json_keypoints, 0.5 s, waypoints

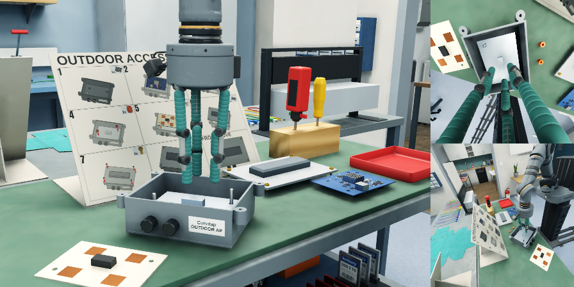R 482 305 103, 1 0 -100, 90 -43 0, 34. Camera -75 696 314, 77 -59 -24, -60 -80 1
{"arm": {"points": [480.8, 304.5, 223.0, 457.0, 316.6, 102.9, 506.1, 293.5, 103.1]}}

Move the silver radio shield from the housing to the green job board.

{"arm": {"points": [481.4, 304.0, 179.1, 456.7, 315.8, 59.1, 506.0, 293.1, 59.0]}}
